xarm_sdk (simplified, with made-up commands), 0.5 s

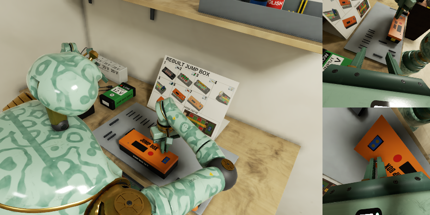R 451 -25 81, 0 -2 -100, -90 45 -1, 7. L 454 401 202, 25 -77 -58, -95 -30 0, 54. Base. Camera -56 -440 804, 59 52 -61, 69 -72 5
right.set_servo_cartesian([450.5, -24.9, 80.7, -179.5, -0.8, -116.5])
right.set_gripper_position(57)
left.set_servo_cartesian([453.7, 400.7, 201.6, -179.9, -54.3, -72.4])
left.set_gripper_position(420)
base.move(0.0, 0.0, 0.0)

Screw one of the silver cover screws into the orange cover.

right.set_servo_cartesian([450.9, -22.3, 80.2, -179.5, -0.1, -129.2])
right.set_gripper_position(173)
left.set_servo_cartesian([453.9, 401.0, 201.3, -179.9, -54.3, -72.4])
base.move(0.1, 0.0, 0.0)
